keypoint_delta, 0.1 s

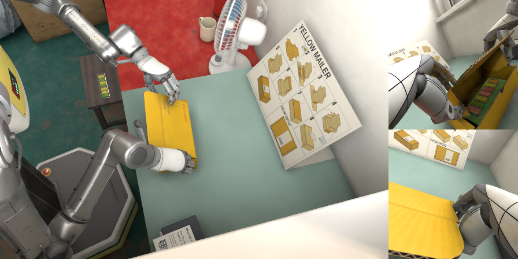R -28 958 379, -2 98 21, 100 3 -7, 45, tips 14 20 134, 25 81 135, 7 82 136, -12 82 131. L -69 926 595, 22 87 -43, -84 40 38, 42, tips 14 -25 134, 25 -84 135, 7 -82 135, -11 -79 131. Base. Camera 1823, 3 89 46, 100 -4 0

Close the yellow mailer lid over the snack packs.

R501498497495499500504500498t500500501i500502501r500499500 L508499486480507531474525525t499499500i500503500m500502499r500501500 B500500500
